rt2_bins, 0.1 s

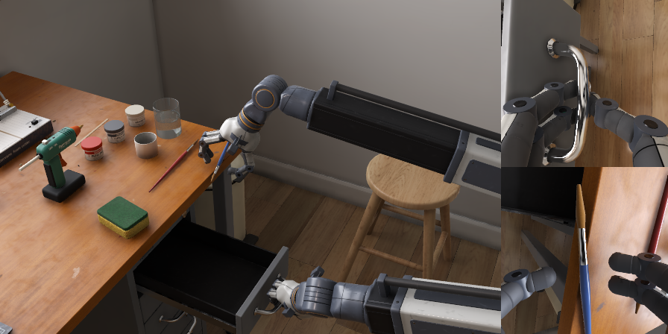R 854 -64 749, 49 16 -86, 82 23 52, 45, tips 0 -34 130, 12 29 131, -12 29 131. L 610 80 546, 52 -41 -75, -82 1 -57, 0, tips 0 6 143, 12 -9 147, -12 0 143. Camera 246 863 1570, 39 -70 -60, -88 -48 -2

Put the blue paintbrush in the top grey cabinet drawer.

0 128 128 128 128 128 128 180 128 129 128 128 127 128 128 127 128 128 128 128 128 128 128 254 128 128 128 128 128 128 128 128 128
